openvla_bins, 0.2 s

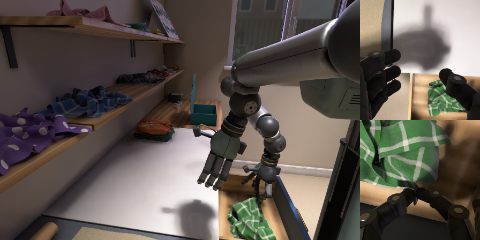R 317 305 853, -15 95 29, -18 -32 93, 0, tips 0 -15 143, 23 89 140, 0 1 146, -23 79 145. L 86 160 614, -33 87 35, 17 -31 93, 50, tips 0 35 145, 23 -33 146, 0 -33 147, -23 -33 146. Base. Camera 1268, 2 -95 -32

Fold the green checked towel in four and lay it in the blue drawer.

124 111 124 128 131 130 0 128 128 128 128 128 128 128 128 128 128 128 128 128 128 128 128 128 128 100 128 128 128 128 128 128 128 128 128 128 128 128 128 128 128
